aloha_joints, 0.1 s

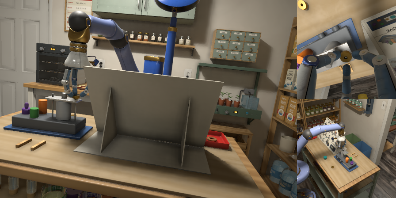R joints 0 33 14 61 -8 86 -46, 594 72 166, 0 -1 -100, 53 85 0, 28, tips 0 -22 146, 19 11 147, -19 12 147. Torso joints 500. Base. Camera 1144 658 313, -87 -45 -18, -47 88 11
[0.000, 0.581, 0.246, 1.068, -0.140, 1.504, -0.795, 0.20, 0.000, -0.022, 0.146, 0.019, 0.011, 0.147, -0.019, 0.012, 0.147, 0.500, 0.000, 0.000, 0.000]

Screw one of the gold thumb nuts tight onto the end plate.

[0.051, 0.595, 0.343, 1.060, -0.198, 1.517, -1.286, 0.20, 0.000, -0.022, 0.146, 0.019, 0.011, 0.147, -0.019, 0.012, 0.147, 0.500, 0.000, 0.000, 0.000]
